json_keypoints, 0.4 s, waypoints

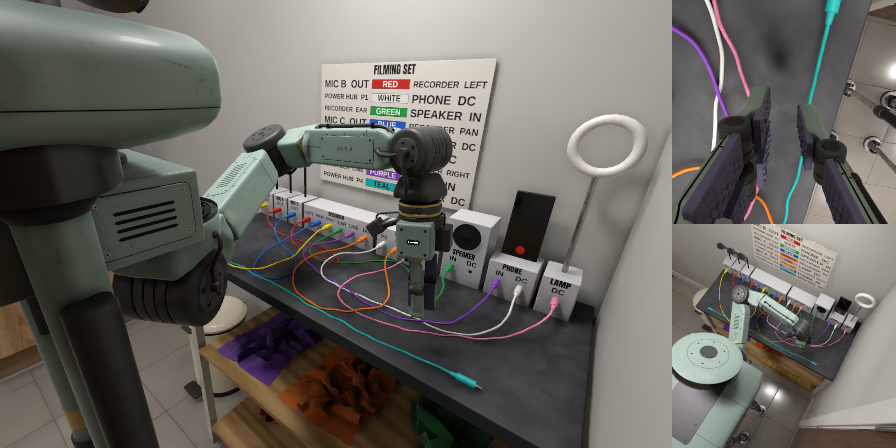R 503 -243 936, -1 -13 -99, -98 -21 4, 19. Base. Camera 59 -414 1252, 73 58 -37, 63 -78 3
{"arm": {"points": [503.8, -227.3, 1054.8, 521.6, -239.1, 935.2, 483.8, -247.3, 936.6]}, "base": [0.0, 0.0, 0.000]}

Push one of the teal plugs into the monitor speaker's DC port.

{"arm": {"points": [479.5, -308.9, 1026.7, 498.9, -321.2, 907.3, 460.2, -322.6, 907.5]}, "base": [-0.1, 0.0, 0.000]}
